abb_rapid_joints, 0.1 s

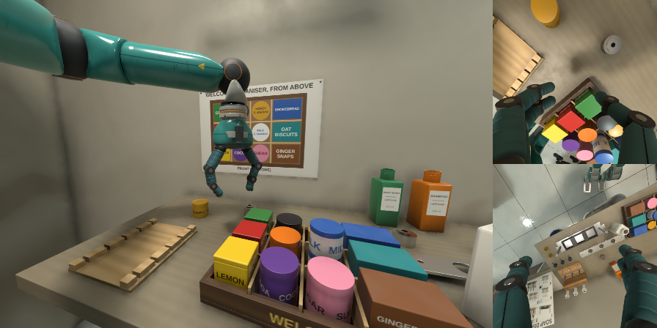R joints 137 70 -92 67 118 -115 -61, 476 -305 427, 0 1 -100, 0 100 1, 126, tips 0 -75 146, 12 74 147, -12 74 147. L joints 90 84 -75 109 -81 84 19, 439 316 115, -1 0 -100, 90 -44 -1, 59, tips 0 39 145, 12 -38 146, -12 -37 146. Torso joints 469. Base. Head 40 8. Camera 178 60 219, 76 64 -14, 64 -77 0
T_ROB_R: MoveAbsJ [136.6,69.6,-91.6,66.9,118.2,-115.0,-60.5], vmax, fine, tool0;
T_ROB_R: g_MoveTo 126.1;
T_ROB_R: Set_thumb [0.0,-74.9,145.6];
T_ROB_R: Set_index [11.5,73.6,146.7];
T_ROB_R: Set_middle [-11.5,73.6,146.7];
T_ROB_L: MoveAbsJ [89.5,83.8,-74.5,109.1,-80.6,84.0,18.8], vmax, fine, tool0;
T_ROB_L: g_MoveTo 59.4;
T_ROB_L: Set_thumb [0.0,39.2,145.0];
T_ROB_L: Set_index [11.5,-37.6,146.2];
T_ROB_L: Set_middle [-11.5,-37.1,146.1];
Set_torso [468.9];
Set_base [0.0,0.0,0.0];
Set_head [40.1,8.1];

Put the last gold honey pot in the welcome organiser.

T_ROB_R: MoveAbsJ [136.4,69.5,-91.7,66.8,118.1,-114.9,-60.6], vmax, fine, tool0;
T_ROB_L: MoveAbsJ [85.6,88.9,-74.4,104.8,-80.6,82.4,8.8], vmax, fine, tool0;
T_ROB_L: g_MoveTo 60.0;
T_ROB_L: Set_thumb [0.0,39.4,145.0];
T_ROB_L: Set_index [11.5,-38.0,146.3];
T_ROB_L: Set_middle [-11.5,-37.5,146.2];
Set_base [-0.2,-0.1,0.0];
